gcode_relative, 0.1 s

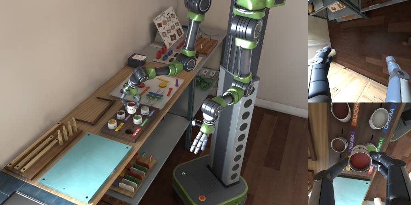R 539 -183 147, -1 -1 -100, -83 56 1, 45, tips 0 -31 145, 12 31 146, -12 31 146. L 386 358 166, 50 24 -83, -69 -46 -55, 126, tips 0 75 145, 12 -74 147, -12 -74 147. Base. Camera 1135 1395 1305, -36 -75 -56, -90 43 0

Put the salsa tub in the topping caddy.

T1 G91 G1 X11.2 Y20.4 Z-1.6 A-0.1 B0.0 C2.4 S30.0
